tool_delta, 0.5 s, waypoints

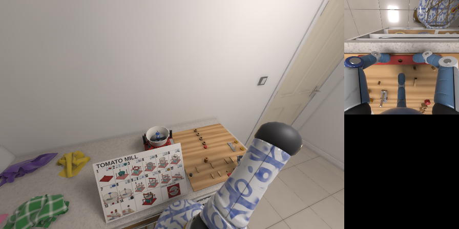R 454 705 394, -2 100 0, -97 -2 23, 54, tips 0 -35 136, 30 18 136, -30 17 136. Base. Camera 1621, 0 57 82, 100 0 0

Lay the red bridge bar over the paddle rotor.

R501495503501500500501t500500500i500500500m500500500 B500500500
